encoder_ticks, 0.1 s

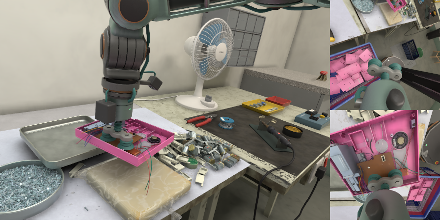R joints 101 49 59 72 69 -14 51, 571 -466 102, 0 1 -100, -88 47 0, 0. L joints 128 8 38 90 -1 -45 121, 544 -23 289, -17 -54 -83, -96 -10 26, 40. Torso joints 666. Camera 479 -59 338, 1 -94 -34, -99 -6 13
3194,2609,2716,2870,2838,1889,2632,0,3503,2142,2480,3070,2038,1530,3422,40,666

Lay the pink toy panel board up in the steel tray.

3202,2561,2660,2772,2821,1826,2432,0,3503,2142,2480,3070,2038,1530,3422,40,666
